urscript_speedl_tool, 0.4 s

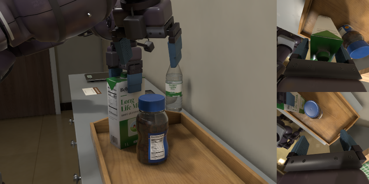R 20 89 562, 15 94 30, 90 -1 -43, 94. L -41 198 772, 0 100 0, 59 0 -81, 78. Camera 380, -1 27 96, 100 2 0

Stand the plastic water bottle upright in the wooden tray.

speedl(in_tool([0.000, 0.000, 0.000, 0.00, 0.00, 0.00]), a=5) # right
rq_move(1) # right
speedl(in_tool([-0.002, -0.002, -0.048, -0.01, 0.00, 0.00]), a=5) # left
rq_move(16) # left
